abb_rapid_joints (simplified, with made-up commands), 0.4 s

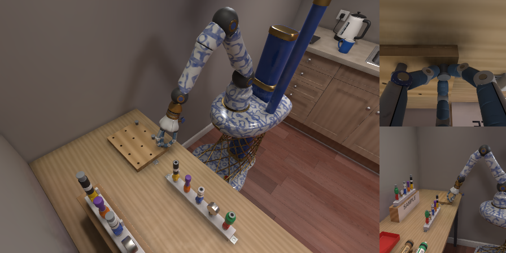R joints 5 28 3 123 27 7 -99, 538 -2 849, 40 6 -92, 30 93 19, 16, tips 0 -14 147, 15 9 147, -15 9 147. Torso joints 502. Base. Camera 833 536 1587, -45 -54 -71, -81 59 7
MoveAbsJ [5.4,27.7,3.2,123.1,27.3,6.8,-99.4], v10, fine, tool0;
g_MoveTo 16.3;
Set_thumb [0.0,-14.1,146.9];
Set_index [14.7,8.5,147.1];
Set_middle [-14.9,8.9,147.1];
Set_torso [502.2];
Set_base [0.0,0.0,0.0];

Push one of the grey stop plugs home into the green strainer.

MoveAbsJ [2.9,25.2,0.4,122.9,26.5,9.7,-97.8], v40, fine, tool0;
g_MoveTo 0.0;
Set_thumb [0.0,2.1,137.5];
Set_index [-6.6,-2.9,133.2];
Set_middle [6.6,-3.5,132.6];
Set_base [-0.1,-0.2,0.0];
